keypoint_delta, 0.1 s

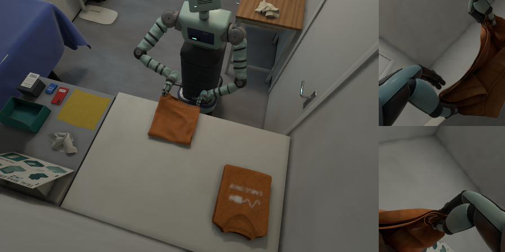R -148 1223 787, -30 25 -92, -8 -97 -23, 0, tips 13 30 105, 17 43 106, 2 42 105. L 67 1329 761, -32 -6 -95, -2 100 -6, 45, tips 13 -10 105, 17 -68 106, 4 -68 105. Base. Camera 1315, 1 91 42, 100 -1 0

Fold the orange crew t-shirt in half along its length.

R500500500500496499501505501t503528487i498482491m502493496 L496497495500505500500496500t500500500i500500500
